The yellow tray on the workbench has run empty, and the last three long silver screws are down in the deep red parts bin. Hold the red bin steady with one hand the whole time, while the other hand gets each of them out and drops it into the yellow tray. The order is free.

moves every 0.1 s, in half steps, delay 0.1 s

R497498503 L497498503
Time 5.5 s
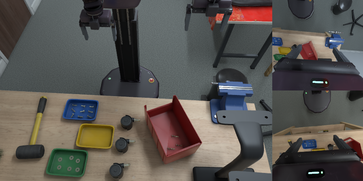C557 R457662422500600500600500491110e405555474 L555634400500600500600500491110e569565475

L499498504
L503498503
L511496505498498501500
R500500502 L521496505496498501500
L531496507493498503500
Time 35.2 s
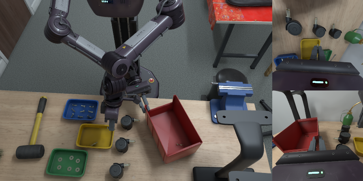C557 R503710359534518407406502466009e412651430 L467705338486592464498463407004e527628418

L431552506496502507500
L447554506
L460558505
L466560506498500501500
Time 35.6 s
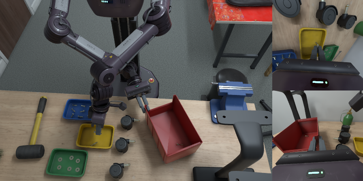C557 R503710359534518407406502466009e412651430 L450719339481590462498461408004e515635418

L474550504
L485536505
L493516504
hold
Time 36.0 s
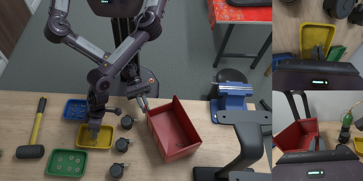C557 R503710359534518408406502466009e412651430 L445729339480590461498460408004e507643420

L503498505
L503498505
hold
hold
L503498505
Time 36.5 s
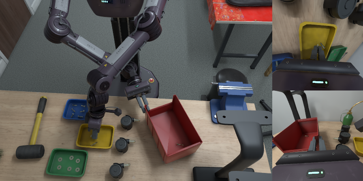C557 R503710359534518408406502466009e412651430 L445729339480590461498460408004e506644420

L505498505
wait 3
L501498504500500500518
hold
hold
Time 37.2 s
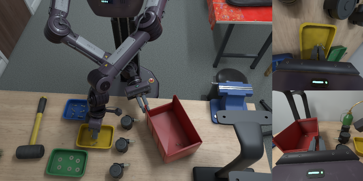C557 R503710359534518408406502466009e412651430 L446729339480590461498460408004e507644420

hold
hold
hold
L503488505
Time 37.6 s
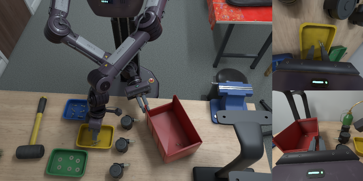C557 R503710359534518408406502466009e412651430 L446729339480590461498460408022e507644420

L509474504
L518452504500500498500
L524430504501500496500
L530416503503498495500
